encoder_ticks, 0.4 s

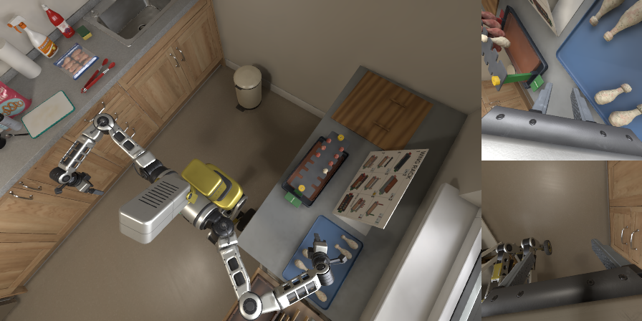R joints 23 114 -16 109 114 -90 11, 308 -458 177, 0 0 -100, 0 -100 0, 110. L joints 113 57 72 95 48 68 -24, -174 569 144, -50 -28 -82, 68 46 -57, 37. Torso joints 288. Base. Camera -27 381 1281, -20 -27 -94, -62 78 -9
2312,3347,1861,3293,3341,1019,2175,110,3338,2701,2864,3129,2589,2826,1772,37,288,0,0,2048

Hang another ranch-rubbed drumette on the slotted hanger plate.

2312,3347,1861,3293,3341,1019,2176,110,3479,2853,2843,2798,2545,3102,1640,37,288,0,0,2048
